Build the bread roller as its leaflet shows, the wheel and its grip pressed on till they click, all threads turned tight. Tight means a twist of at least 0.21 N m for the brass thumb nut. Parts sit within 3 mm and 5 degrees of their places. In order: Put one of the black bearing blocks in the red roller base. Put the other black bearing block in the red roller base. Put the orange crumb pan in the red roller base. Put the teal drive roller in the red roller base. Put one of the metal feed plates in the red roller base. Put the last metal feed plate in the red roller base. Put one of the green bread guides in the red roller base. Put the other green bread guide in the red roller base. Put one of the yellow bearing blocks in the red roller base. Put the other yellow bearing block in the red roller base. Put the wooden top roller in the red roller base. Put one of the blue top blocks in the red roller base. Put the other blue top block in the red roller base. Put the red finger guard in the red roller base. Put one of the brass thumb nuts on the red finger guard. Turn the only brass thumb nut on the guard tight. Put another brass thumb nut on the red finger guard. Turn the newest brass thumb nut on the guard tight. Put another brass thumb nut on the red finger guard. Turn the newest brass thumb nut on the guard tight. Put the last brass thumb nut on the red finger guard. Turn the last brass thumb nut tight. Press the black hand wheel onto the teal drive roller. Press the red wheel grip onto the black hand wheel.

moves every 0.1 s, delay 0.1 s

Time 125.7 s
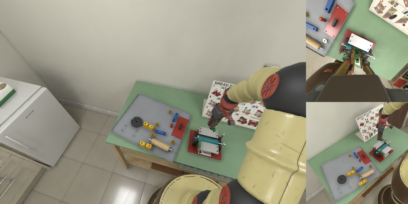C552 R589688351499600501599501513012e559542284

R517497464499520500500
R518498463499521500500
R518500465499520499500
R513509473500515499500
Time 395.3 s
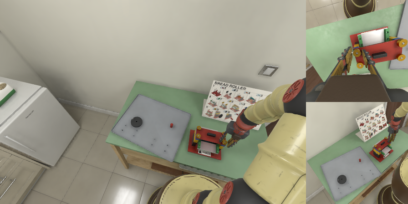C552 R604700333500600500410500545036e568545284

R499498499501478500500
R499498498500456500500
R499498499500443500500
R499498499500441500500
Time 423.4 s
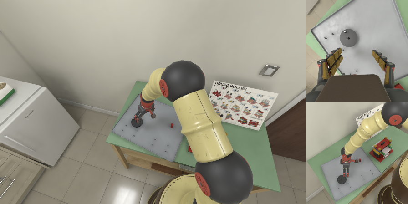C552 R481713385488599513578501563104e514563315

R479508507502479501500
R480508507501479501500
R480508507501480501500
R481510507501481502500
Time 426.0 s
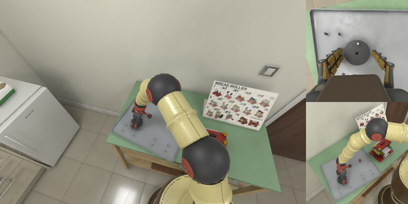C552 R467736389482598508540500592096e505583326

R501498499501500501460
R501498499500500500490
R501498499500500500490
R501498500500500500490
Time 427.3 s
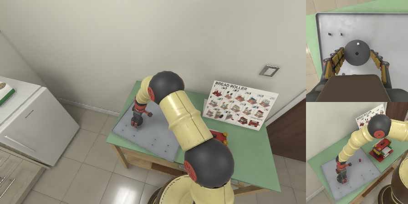C552 R469725388483598508543501590087e508575322

R531468489492515495500
R536474487490518495500
R537475488490518494500
R537475488490518494500
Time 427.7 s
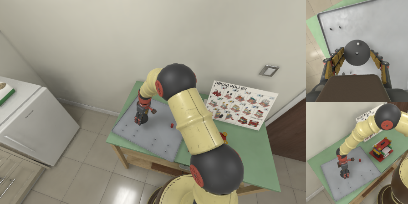C552 R481714384489599499562507578087e514566319

R537475486490518494500
R537475486490518494500
R537475487490518494500
R538476487490518494500
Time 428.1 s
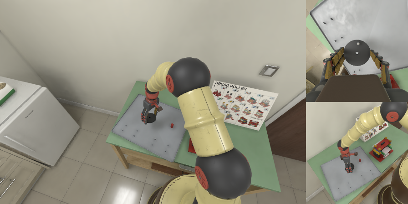C552 R495705379495599488580511559087e521560316

R538476487490519495500
R538477486489519496500
R539478485489518497500
R540480485489518497500
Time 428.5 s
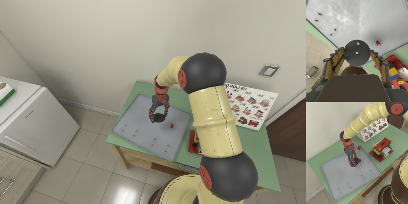C552 R510696374495597476593514535087e528556315

R541481485490518498500
R541482485489518499500
R541484485489518501500
R542486485490519502500
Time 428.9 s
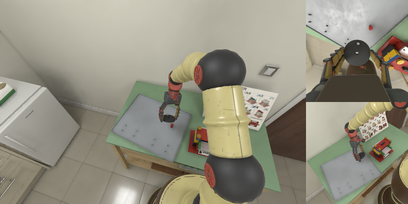C552 R526689368488593465598516509087e538554314

R543487485490519503500
R543488485490518503500
R543490485490518504500
R542493485491518506500
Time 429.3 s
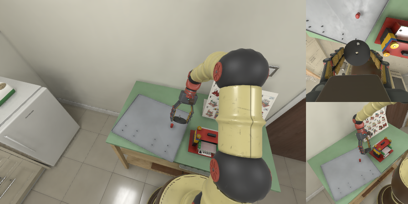C552 R542685362473587458596521481087e550554314

R542494485492517507500
R542496485492517508500
R542497485492517508500
R542499485493517508500
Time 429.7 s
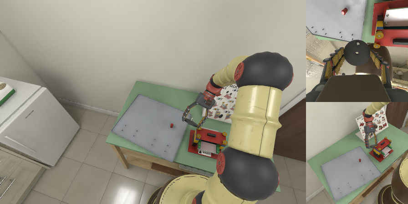C552 R559684356453578458585528455087e565557314

R541499486493517509500
R540499486494517509500
R540500485493517509500
R540500485494516509500
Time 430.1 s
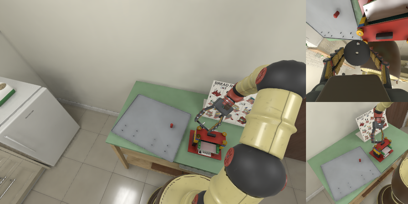C552 R575684351434567466568533434087e581562312

R540500485493516510500
R540499486493517510500
R540499486493517509500
R540499486494517509500
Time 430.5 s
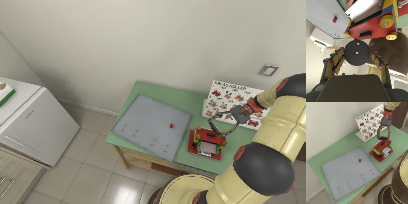C552 R591685345419554478545534417087e598570308

R540499486494517509500
R540499486494517510500
R540500486494517510500
R540500486493517510500
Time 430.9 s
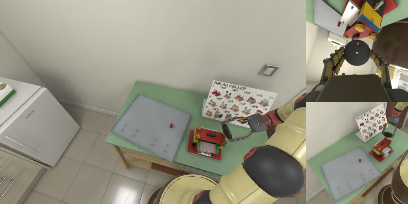C552 R608685340409541495519531407087e613579301

R540500486493517510500
R540501487494517509500
R540505487494517509500
R539514487494516509500
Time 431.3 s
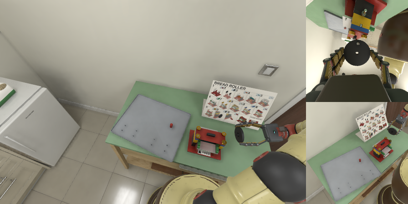C552 R624686335405529514492524403087e626590293

R537526487494516509500
R528540491496512507500
R517551494497508505500
R505558498
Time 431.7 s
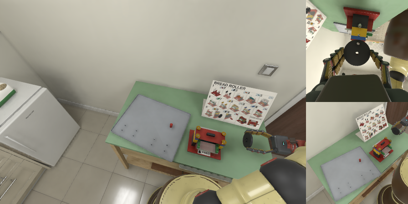C552 R637701331406519529474516405087e636608287

R500558499
R497549500
R497538499500501499500
R498524499
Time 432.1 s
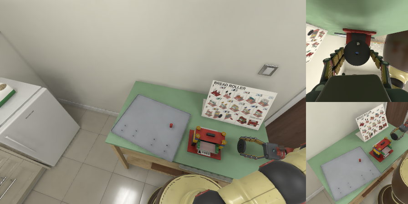C552 R637722331406519530473515405087e640626287

R498514499
R498505500
hold
R499498499
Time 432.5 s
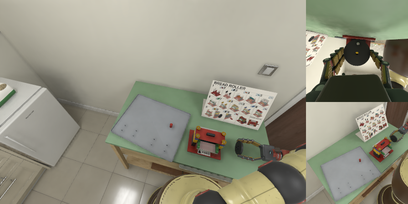C552 R637726331407519530472515405087e640630287

hold
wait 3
R497498499
hold
hold
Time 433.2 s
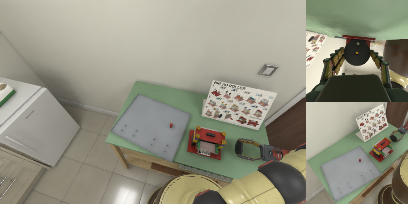C552 R636726331407519530472515405087e640629287

hold
R491498500
R483497502
R473497505500500499500
R470497506
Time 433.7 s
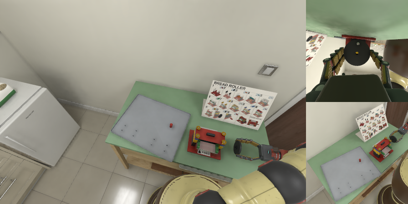C552 R632726332407519530472515405087e638626289

R470497506
R474497505501500499500
R480497504
R485498503
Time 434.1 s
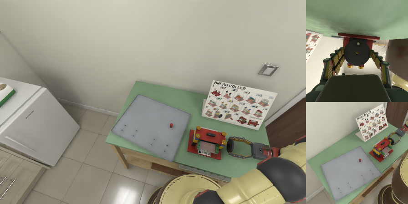C552 R622725335407521530472516405087e636620292

R488498502
R490498501
R492498501
R493498500
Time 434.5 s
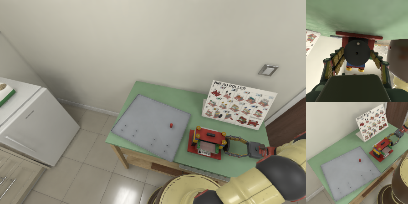C552 R617725336407521530472516405087e634619293

hold
R498498499
hold
hold
R496498500
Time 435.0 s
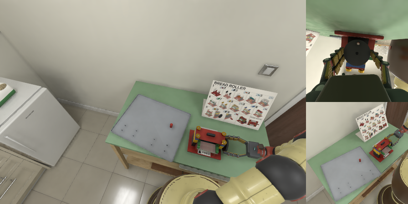C552 R616725336407521530472516405087e634619294

R492498501
R489498502
R489498502
R488498502
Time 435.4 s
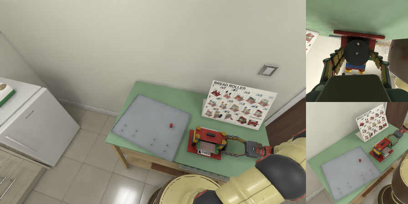C552 R614725337407521530473516405087e633618295

R486499502
R486499502
R486499502500500501500
hold
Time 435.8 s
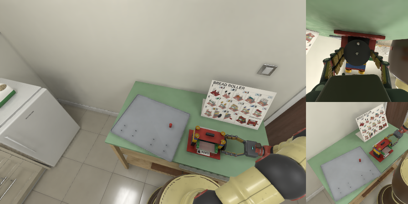C552 R612725338407522531473516405088e631617296

hold
hold
hold
R494499500
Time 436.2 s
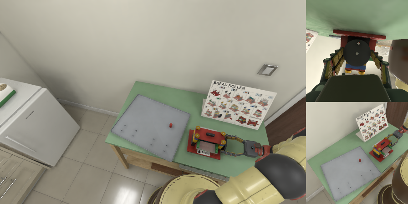C552 R612725338407522530473516405087e631617296

R497499499
R501499498
R504498497
R505499497
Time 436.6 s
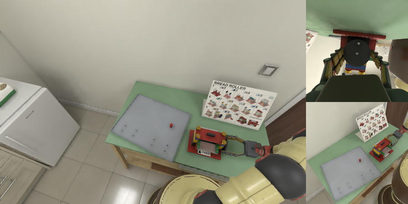C552 R614725337407521530473516405086e634618295

R506499497
hold
R505498497
hold
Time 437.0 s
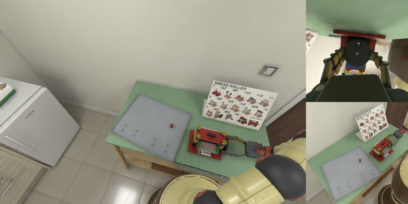C552 R615725337407520530472516405086e635619294

hold
R504498498
R502498498
R501498498
R500499499
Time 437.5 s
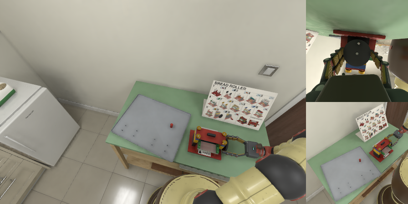C552 R614725337407520530472516405086e634618294

hold
R500499499500500500517
hold
hold
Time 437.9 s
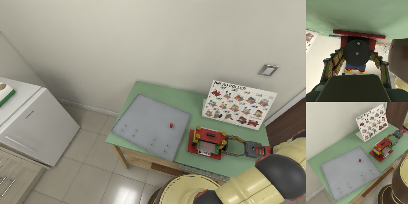C552 R614725337407520530472516405086e634618295

hold
hold
hold
R498498499
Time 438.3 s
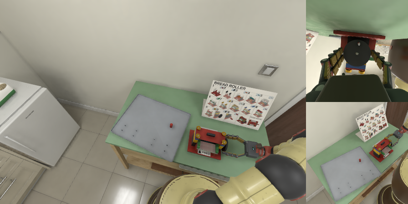C552 R614725337407520530472515405103e633618295

hold
hold
hold
hold
R508497496
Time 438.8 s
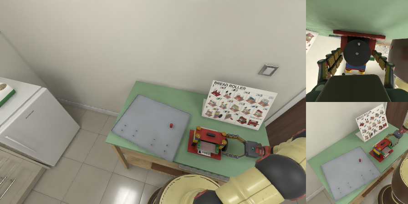C552 R614725337407520530472515405103e634618295

R515493494
R518478493
R514462494
R506449497500500498500
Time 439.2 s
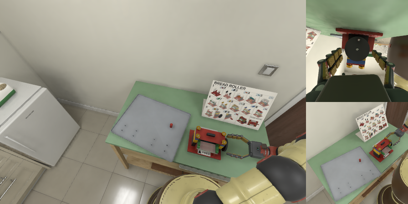C552 R620718335407520531472516405103e634614291

R496444500499499497460
R484446506498499492460
R475452511496499488460
R468461514495499484500
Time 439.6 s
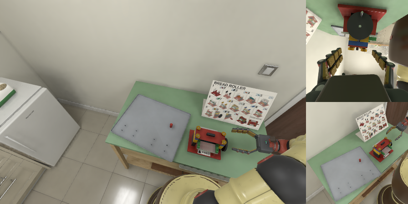C552 R615698337410531530474515405100e624589291

R465469515494499482460
R464475515494499481460
R464478515495499481460
R464481515495499481460
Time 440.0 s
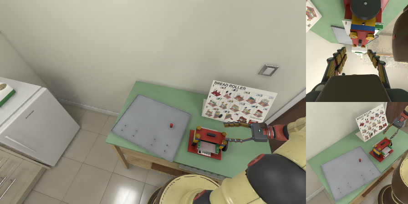C552 R602687344420555525478513403066e605565291

R464485515495499481500
R464490515495500481500
R464494516495500481500
R464499515495500481500
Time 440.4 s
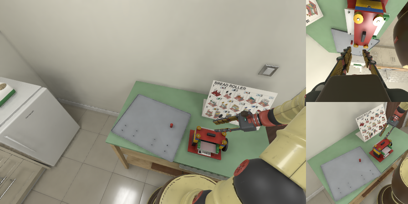C552 R588683351438576520482511402035e583550290

R465504515496499481500
R465509515496499481500
R465513516496500481500
R464517516496500481500
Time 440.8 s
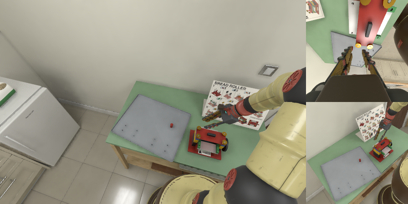C552 R575687358460591514485508401035e567544291

R464519515496500481500
R464520515497499480500
R464520515497500480500
R464520515497500481500
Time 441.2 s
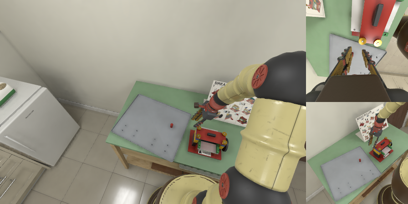C552 R561696364486599507488506401035e554544297

R465520516497500481500
R465520516497500481500
R465519517497500481500
R465519516497500481500
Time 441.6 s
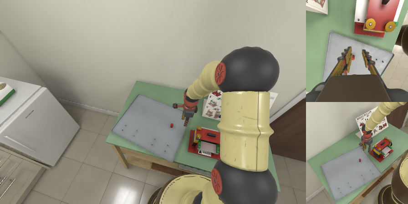C552 R547704371512599502490503401035e540550309

R466520516497500480500
R466520516497500480500
R468521515497500482500
R478523510499499488500
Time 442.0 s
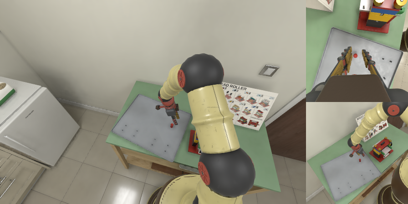C552 R533713378538592496490500400035e522564321

R491525504500499494500
R500519499
R502511498
R501504499
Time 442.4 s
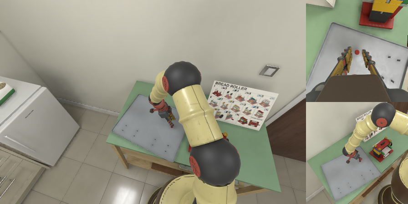C552 R531721379544590496491500400035e518571326

hold
hold
R501499499
hold
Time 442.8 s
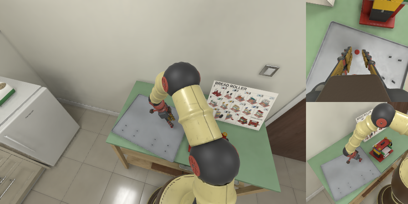C552 R530722380543590497491500400035e517572326

hold
hold
R503498499
R504498499
